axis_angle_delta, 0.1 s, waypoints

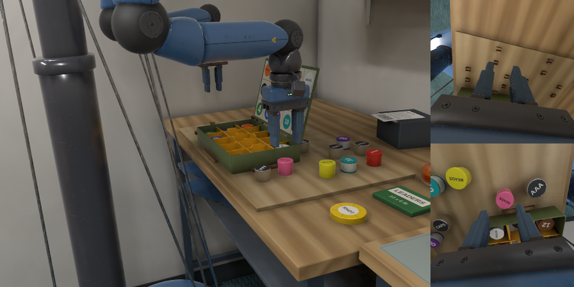R 328 -155 89, 0 1 -100, -100 -1 0, 46. L 309 324 136, 0 0 -100, 100 6 0, 29. Base. Camera -80 -958 376, 27 91 -31, 95 -31 -6

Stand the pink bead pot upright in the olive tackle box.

right position: -0.2 -0.6 -1.2; rotation: -0.94 0.21 -0.25 0.8
left position: 0.0 0.0 0.0; rotation: -0.99 -0.04 0.11 0.3
base: 0.0 0.0 0.0
